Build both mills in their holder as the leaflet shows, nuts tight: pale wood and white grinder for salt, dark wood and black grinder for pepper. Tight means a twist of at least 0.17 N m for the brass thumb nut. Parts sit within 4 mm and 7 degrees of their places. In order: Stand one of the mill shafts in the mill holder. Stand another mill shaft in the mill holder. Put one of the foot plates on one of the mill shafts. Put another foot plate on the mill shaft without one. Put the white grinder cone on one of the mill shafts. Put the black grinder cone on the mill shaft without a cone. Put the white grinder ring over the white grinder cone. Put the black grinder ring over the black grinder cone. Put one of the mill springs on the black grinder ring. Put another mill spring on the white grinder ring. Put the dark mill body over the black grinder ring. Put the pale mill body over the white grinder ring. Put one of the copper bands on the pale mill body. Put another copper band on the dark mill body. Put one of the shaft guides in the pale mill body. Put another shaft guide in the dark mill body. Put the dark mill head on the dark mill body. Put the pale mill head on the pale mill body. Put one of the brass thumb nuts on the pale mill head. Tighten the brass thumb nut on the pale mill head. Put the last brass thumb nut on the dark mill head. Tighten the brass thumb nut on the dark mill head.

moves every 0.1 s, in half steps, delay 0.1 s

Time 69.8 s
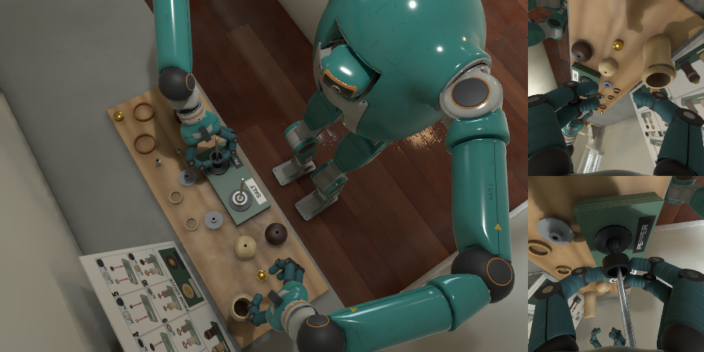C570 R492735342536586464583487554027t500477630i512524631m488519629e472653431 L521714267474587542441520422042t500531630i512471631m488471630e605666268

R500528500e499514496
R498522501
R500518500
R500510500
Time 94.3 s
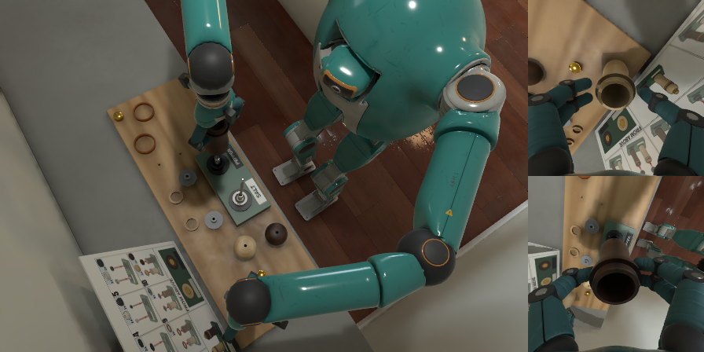C570 R491701344502600503561496579045t500467631i512529630m488528630e485627415 L509730255501600499454500411064t500541641i512460641m488460641e581666275

R500592500e487542487 L502532499
R500586500e488540486 L500524500
R499564498e493530490 L498510501
R500550500t500510497i500491497m500491497e493526493 L501506502
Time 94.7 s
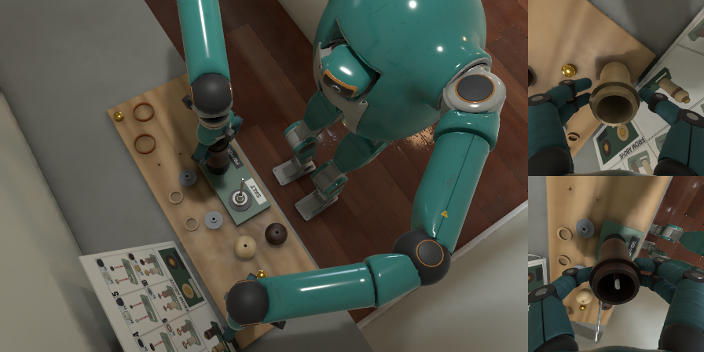C570 R491719344502600504561496579045t500467631i512529630m488528630e483636412 L509735255501600499454500411064t500541641i512460641m488460641e580669275

R500534500e497516495
R501530502
R500520500
R500520500
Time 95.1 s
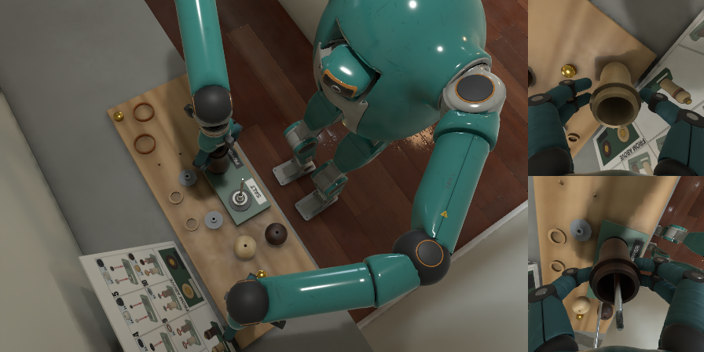C570 R491725344502600503561496579045t500467631i512529630m488528630e483639411 L509735255500600499454499411064t500541641i512460641m488460641e580668275

hold
R500502500
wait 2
R500502500t500508498i500493498m500493498 Lt500498497i500504494m500505494
Rt500503499i500498499m500498499 Lt500495493i500505493m500505493
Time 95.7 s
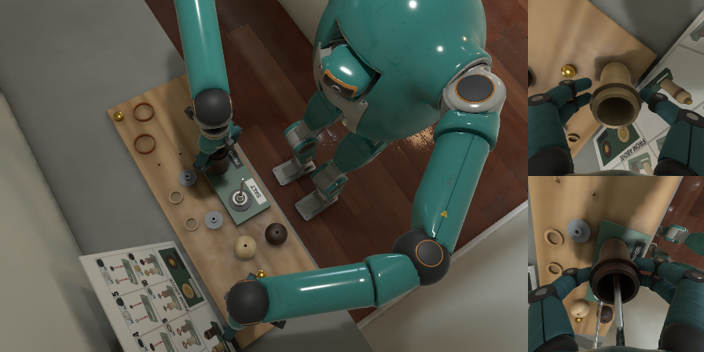C570 R491727344502600503561496579045t500467631i512529630m488528630e482640411 L509735255501600499454500411064t500541641i512460641m488460641e580668275

Rt500499501i500501500m500501500 Li500505493m500505493
Rt500498502i500502500m500502500 Lt500497496i500504494m500504494
Rt500497505i500503501m500503500 Lt500499498i500505496m500505496
Rt500497506i500504503m500504502 Lt500499498i500505497m500505497
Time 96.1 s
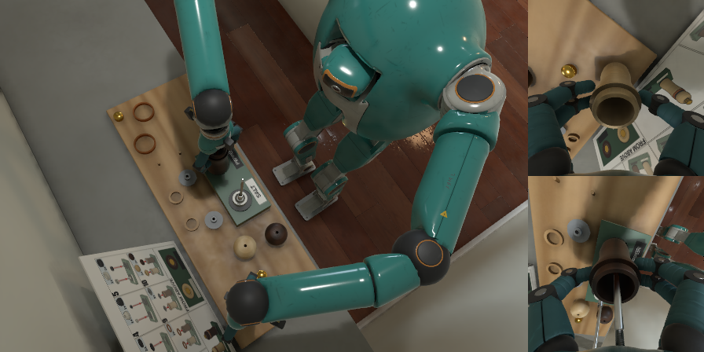C570 R491727344502600503561496579049t500464633i512530631m488530631e482640411 L509735255501600499454500411051t500536634i512467632m488467632e580668275

Rt500492511i500510512m500510512 Lt500498497i500504499m500504499
Rt500496506 Lt500497497i500505500m500505500
Rt500496503m500506508 Lt500500501i500501500m500501500
Rt500500499 Lt500496502i500503499m500503499
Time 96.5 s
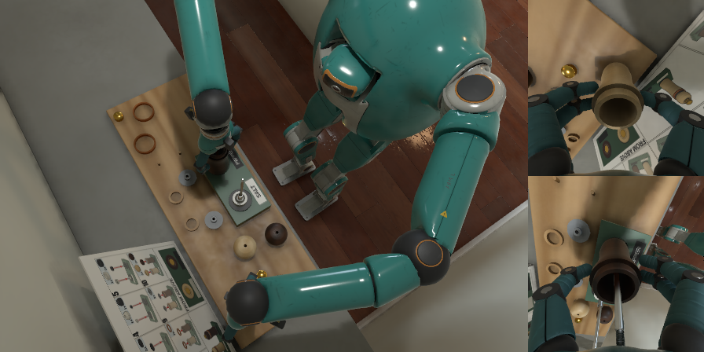C570 R491727344502600503561496579065t500458642i512540640m488539640e482640411 L509735255501600499454500411047t500535631i512471631m488471631e580668275

Lt500491500i500505497m500505497
Rt500502498 Lt500488498i500508497m500508497
Rt500501499 Lt500489497
R497500502 L500498500t500489495i500509498m500509498
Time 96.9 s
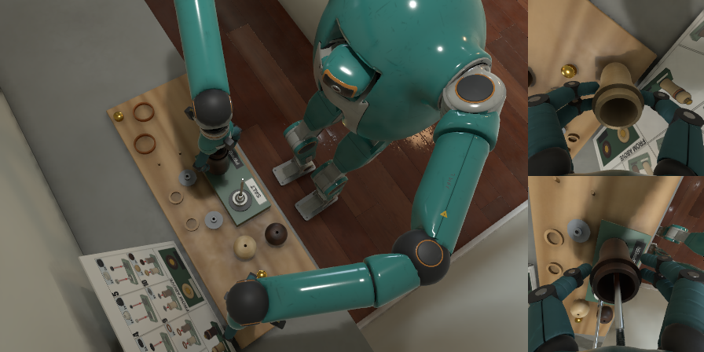C570 R491727344502600503561496579066t500458642i512541643m488541642e482640411 L509735255501600499454500411044t500533633i512472630m488472630e580668275

R486496512 L500490500
R473492520 L499478503
R459486532 L500462512
R451486539500504500500e486488540 L499450524
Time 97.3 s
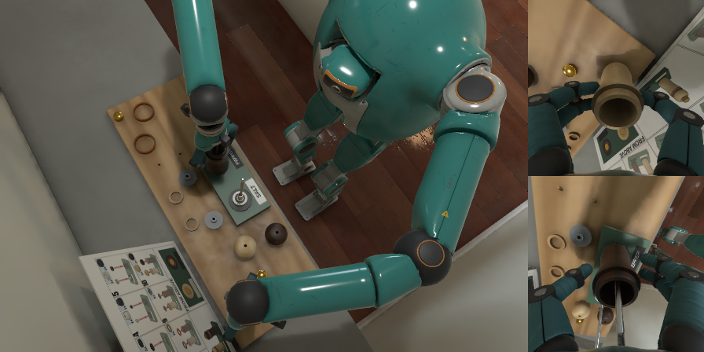C570 R488726346502600503561496579065t500458641i512541643m488541642e481640413 L509733256501600499454500411043t500533632i512472631m488472631e581667275

R446494535500516500500 L498434544
R445504526498528501500 L498428563
R444514520498536501500 L498424573
R443522515498536501500 L498426578
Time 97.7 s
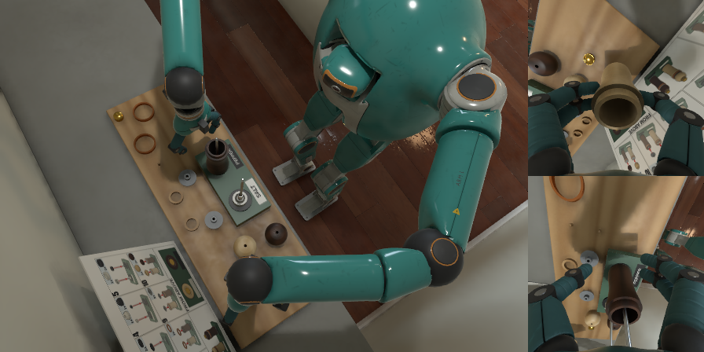C570 R475725354502600502572497569065t500458641i512541643m488541642e477640423 L509718267500600499454499411043t500533632i512472631m488472631e583659274

R444526513501536502500 L497428580
R443528511501536502500e496516501 L497430580
R444528510498536501500e496516498 L499432582500500500500
R446530509498536501500 L498434585
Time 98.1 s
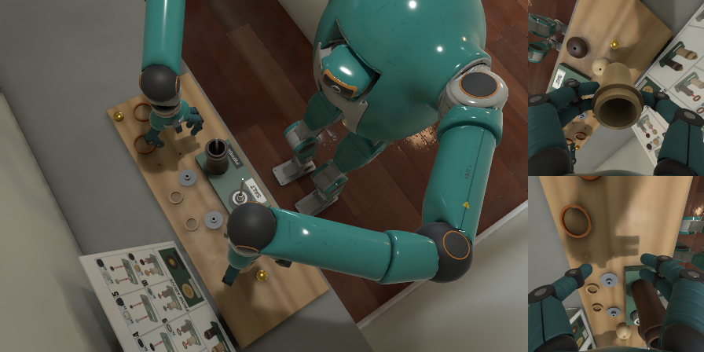C570 R465730356502600502587497550065t500458641i512541643m488541642e476643423 L508704282500600499454499411043t500533632i512472631m488472631e581654275

R446530509499534503500 L496434586
R447534506499534503500 L497440588
R447532506499534503500 L496446589
R449530507499534503500 L497452588
